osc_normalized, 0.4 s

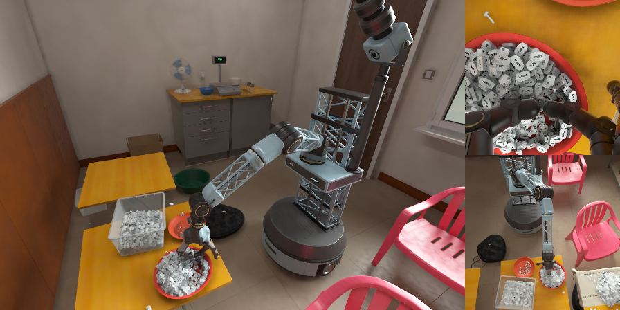R 926 202 48, 16 4 -99, -99 1 -16, 4, tips 0 -16 158, 30 100 173, 0 11 160, -30 100 173. Camera 1100 892 923, -41 -79 -45, -89 45 3

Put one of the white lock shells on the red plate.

[0.005, -0.003, -0.020, 0.000, 0.000, 0.000, 1.00, 0.000, -0.007, 0.004, 0.000, 0.019, -0.009, 0.000, 0.010, 0.007, 0.000, 0.019, -0.009]
